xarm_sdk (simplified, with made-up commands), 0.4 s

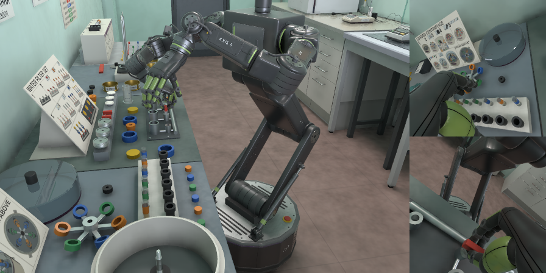R 355 -207 850, -2 -2 -100, -88 47 1, 7, tips 15 37 124, 23 58 125, 6 58 125, -10 43 56, -22 42 51. L 578 121 1045, 0 0 -100, -100 0 0, 96, tips 15 12 123, 21 -106 124, 4 -106 125, -13 -107 122, -28 -104 102. Base. Camera 1082 903 1409, -57 -67 -47, -76 65 1
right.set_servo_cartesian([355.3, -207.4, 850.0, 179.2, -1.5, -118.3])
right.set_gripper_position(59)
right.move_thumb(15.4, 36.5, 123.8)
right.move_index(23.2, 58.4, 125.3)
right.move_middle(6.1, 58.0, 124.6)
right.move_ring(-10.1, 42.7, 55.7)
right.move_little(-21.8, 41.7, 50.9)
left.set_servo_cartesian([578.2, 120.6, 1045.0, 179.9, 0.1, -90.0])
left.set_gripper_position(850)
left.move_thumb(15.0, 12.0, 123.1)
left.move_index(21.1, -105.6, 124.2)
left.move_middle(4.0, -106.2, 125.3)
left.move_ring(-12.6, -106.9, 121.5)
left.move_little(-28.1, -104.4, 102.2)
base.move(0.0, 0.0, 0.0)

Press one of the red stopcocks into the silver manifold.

right.set_servo_cartesian([355.4, -207.2, 840.2, 179.3, -1.5, -118.3])
right.set_gripper_position(0)
right.move_thumb(17.4, 54.5, 116.8)
right.move_index(21.3, 47.2, 121.3)
right.move_middle(5.7, 49.0, 120.6)
right.move_ring(-10.6, 42.1, 56.0)
right.move_little(-21.5, 41.7, 50.9)
left.set_servo_cartesian([578.1, 120.5, 1045.0, 179.9, 0.1, -90.0])
base.move(-0.1, 0.2, 0.0)
